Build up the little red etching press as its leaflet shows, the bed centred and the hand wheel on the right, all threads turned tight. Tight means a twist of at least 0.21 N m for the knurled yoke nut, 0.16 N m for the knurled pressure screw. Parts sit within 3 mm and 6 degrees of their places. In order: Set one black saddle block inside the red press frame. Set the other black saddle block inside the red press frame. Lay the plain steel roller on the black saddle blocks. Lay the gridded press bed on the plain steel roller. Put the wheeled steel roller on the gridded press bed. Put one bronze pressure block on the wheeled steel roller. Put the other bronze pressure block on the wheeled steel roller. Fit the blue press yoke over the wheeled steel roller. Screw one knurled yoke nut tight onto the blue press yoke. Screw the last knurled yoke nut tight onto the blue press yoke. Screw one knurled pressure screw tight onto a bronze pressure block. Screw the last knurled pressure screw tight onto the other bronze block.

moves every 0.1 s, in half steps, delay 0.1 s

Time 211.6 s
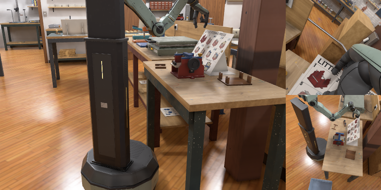C519 R612529756500600500598500518030t519523649i520590650m508552590r487548579e528530722

R522506611502496499500
R520536602502496499500
R517566589502496499500
R511592562502496499500
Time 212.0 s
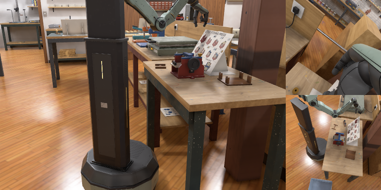C519 R616533780499600499598501521030t519523649i520590650m508552590r487548579e528525733

R506610534503496497500
R504620510503496497500
R500622500503496497500
R500624497502496499500
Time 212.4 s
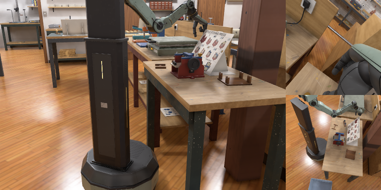C519 R618557787499600499597501524030t519523649i520590650m508552590r487548579e522531730

R500622497
R500618494502498499500
R500608494
R500580494
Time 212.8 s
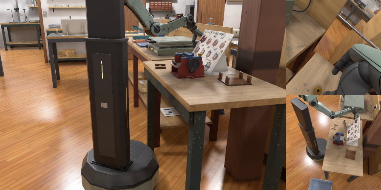C519 R617583787499600499597502526030t519523649i520590650m508552590r487548579e519535728

R500554494500500497500
R500528494
hold
hold
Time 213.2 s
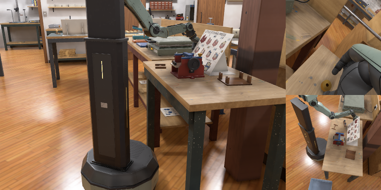C519 R618593787500600499597501526030t519523649i520590650m508552590r487548579e518536727

hold
hold
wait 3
R500512500
R500524500500498500500
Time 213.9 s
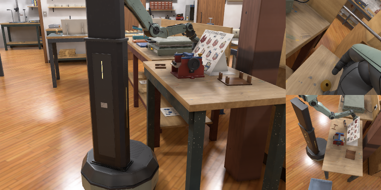C519 R618593787500600500597500526030t519523649i520590650m508552590r487548579e518536727

R500530500
R499528498
R500516500502500499500
hold
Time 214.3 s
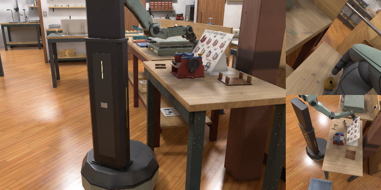C519 R618599787500600499596500527030t519523649i520590650m508552590r487548579e518536727

hold
hold
Rt500504500i500499500
Rt500508500i500496500
hold
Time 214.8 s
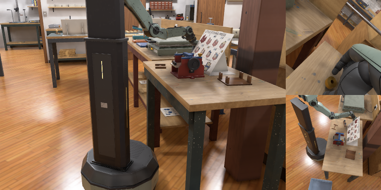C519 R618599787500600500596500527027t519525649i520590650m508552590r487548579e518536727

Rt500505500i500496500
Rt500504500i500496500
Rt500504500i500496500
Rt500505500i500496500
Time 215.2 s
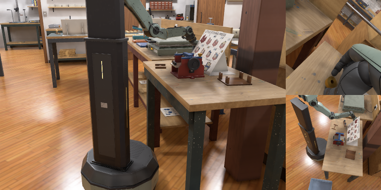C519 R618599787500600500596500527018t520532649i520585650m508552590r487548579e518536727

Rt500505500i500495500
Rt500505500i500495500
Rt500505500i501495500
Rt500502499i500498499
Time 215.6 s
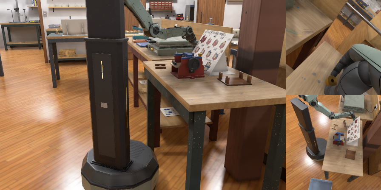C519 R618599787500600500596500527011t520536649i520581650m508552590r487548579e518536727

Rt500506498i500495499m500500498r500500498
Rt501510497i501491498m500500496r500500496
Rt501510497i501490498
R499496498t501510497i501490497m500500496r500500496
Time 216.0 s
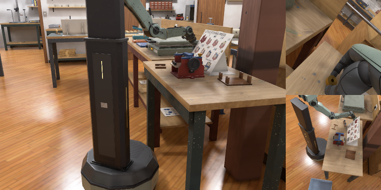C519 R618599787500600500596500527009t519538649i520579650m508552587r487548577e518536727

R499476498m500500496r500500497
R500452500m500500496r500500497
R500420500500498500500m500500496r500501497
R500396500
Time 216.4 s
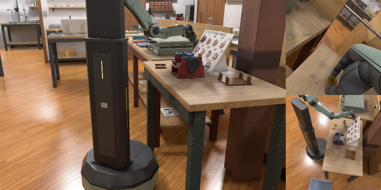C519 R618592787500600500596500527009t519538648i520579650m508553582r487548573e518536726

R500380500500496503500i501491498m500500496r500501497
R500376500500496503500
R500374500498496501500t502510498m500501497r500501498
R497374497498496501500
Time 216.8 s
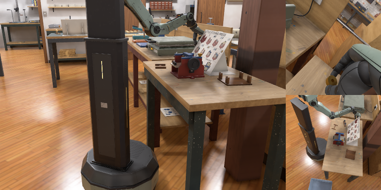C519 R618566786500600501596499529009t519538648i520579650m508553578r487550569e521533728

R493376485498496501500m500501498r500502499
R484382469498496501500
R470402444500496503500
R456428419500496503500
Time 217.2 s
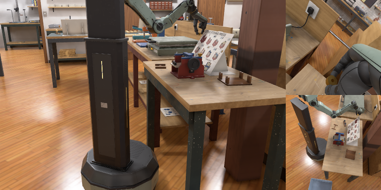C519 R615539782501600501595499532010t519538649i520579650m508554575r487552568e526529728

R446464401498494501500
R442492394498494501500
R441512392498496504500
R439522391498496504500
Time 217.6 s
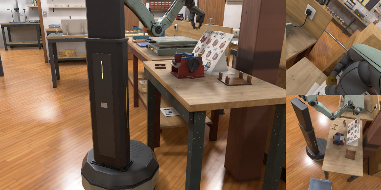C519 R603533760501600501593498536010t519538649i520579650m508554575r487552568e520538717

R441526390498494504500
R442526388
R441524390497496503500
R439524391498496501500
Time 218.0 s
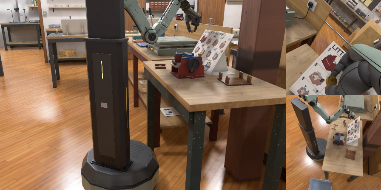C519 R590538736501600501592499539010t519538649i520579650m508554575r487552568e509548703

R439526391500496503500
R441526390500496503500
R441526390498496501500
R441526390498496501500
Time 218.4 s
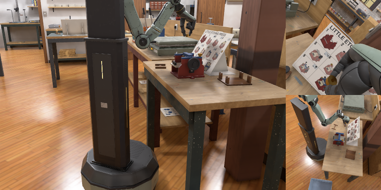C519 R577543713501600501591499542010t519538649i520579650m508554575r487552568e495554692

R443528395498496501500
R445530400
R448538404497498503500
R451546410497498503500
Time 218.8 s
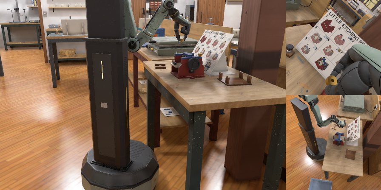C519 R564549690502600501590498544010t519538649i520579650m508554575r487552568e482557686

R465552435498498504500t503510497r500500499
R482552468
R494534490
R499512496
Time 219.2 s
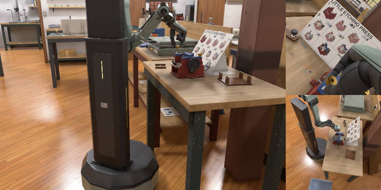C519 R558560679500600501589500545010t520538648i520579650m508554575r487552567e473558688

hold
R500500500
hold
R497502500499500498500
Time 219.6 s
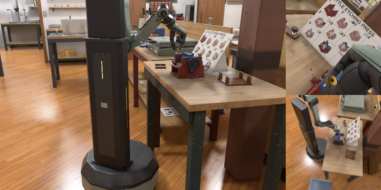C519 R558560678500600500589500545010t520538648i520579650m508554575r487552567e473558688

R493502498500498497500
R495504497502498496500
R499506498
R500508500
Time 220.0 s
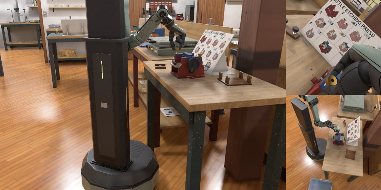C519 R557561678502600501589498546010t520538648i520579650m508554575r487552567e471558689

R500510500
R500510500
R500510500
R500508500
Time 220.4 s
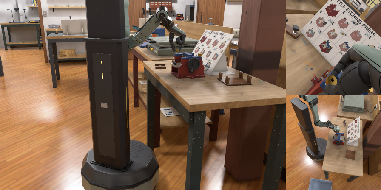C519 R557563678502600501589498546010t520538648i520579650m508554575r487552567e470558689

R497508500
R497506500
Rt500508498
R499500498 B500500500
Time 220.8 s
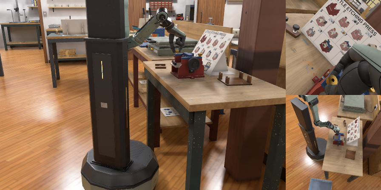C519 R557565678502600501589498546009t520539648i520580650m508554575r487552567e469558690

hold
R500500500
hold
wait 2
R499500498t500504499i501494499
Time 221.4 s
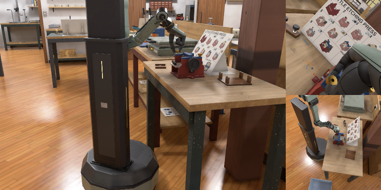C519 R557564678502600501589498546010t520538648i520581650m508554575r487552567e469558690

R499498498t500501500i500499500
Rt500499500i500501500
hold
R501502502498502501500t500499500i500500499
R502504509497502503500t500498500i500501500
R492502531
R477500541
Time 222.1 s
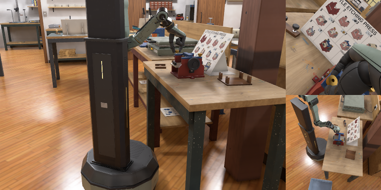C519 R557565679501600499589500545013t520536648i520583650m508554575r487552567e468558690

R467500508t500499500i500499500m500499502r500499502
R471500461t500496500i500498500m500499507r500498506
R507500432501500502500m500498509r500497508
R547500430m500499508r500498507
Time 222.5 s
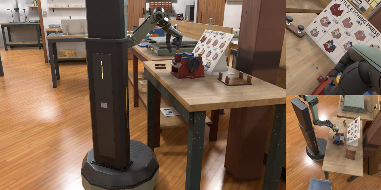C519 R551565679501600500589499546017t520533648i522586651m508552580r487550571e467558691

R570502452i498489498m500500505
R562502501i500487498r500500502
R527500556i500497499m500501502r500500502
R490498586i499505501m500500502r500500502
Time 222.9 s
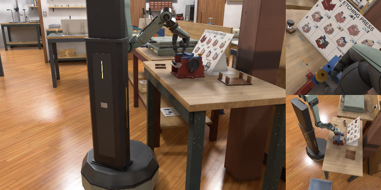C519 R564565674499600500589500545012t520532648i521574648m508552587r487548577e476558687

R454502572i499508502m500500502
R433502542t512508500
R445500489t509511499
R469500443t502502500r500500501
